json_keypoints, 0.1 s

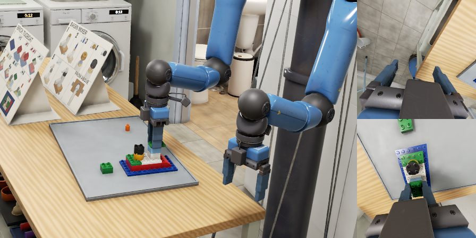R 440 -162 93, 0 0 -100, -40 -92 0, 31. L 495 230 130, 0 0 -100, 0 -100 0, 94. Base. Camera 1514 973 808, -67 -65 -38, -71 70 7
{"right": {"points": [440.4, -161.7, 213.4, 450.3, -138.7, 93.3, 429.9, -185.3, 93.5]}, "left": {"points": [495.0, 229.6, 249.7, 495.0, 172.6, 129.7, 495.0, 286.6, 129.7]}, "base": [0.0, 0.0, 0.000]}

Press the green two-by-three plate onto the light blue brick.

{"right": {"points": [440.6, -161.6, 213.1, 453.5, -131.8, 93.0, 427.1, -192.1, 93.2]}, "left": {"points": [495.6, 229.4, 249.9, 495.6, 172.4, 129.9, 495.6, 286.4, 129.9]}, "base": [0.1, 0.0, 0.000]}
